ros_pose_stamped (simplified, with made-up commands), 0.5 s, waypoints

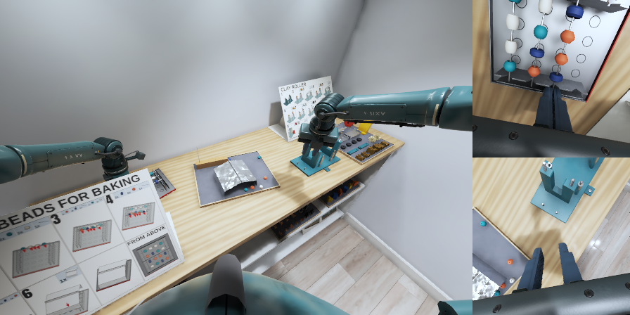R 596 -296 172, 27 -11 -96, -33 -94 1, 24. L 531 388 42, -6 7 -100, -76 -65 0, 1. Base. Camera 114 -3 571, 76 -3 -65, -4 -100 0
right_pose: {position: {x: 0.5956, y: -0.2964, z: 0.1725}, orientation: {x: 0.975, y: -0.166, z: 0.146, w: 0.029}}
right_gripper: {position: 0.0241}
left_pose: {position: {x: 0.5313, y: 0.3885, z: 0.0422}, orientation: {x: -0.906, y: 0.420, z: 0.043, w: 0.018}}
left_gripper: {position: 0.0009}
base: {forward: 0.0000, left: 0.0000, turn_left: 0.000}

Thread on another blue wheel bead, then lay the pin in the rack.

left_pose: {position: {x: 0.5319, y: 0.3883, z: 0.0422}, orientation: {x: -0.906, y: 0.420, z: 0.039, w: 0.020}}
left_gripper: {position: 0.0179}
base: {forward: 0.0000, left: 0.0001, turn_left: 0.000}
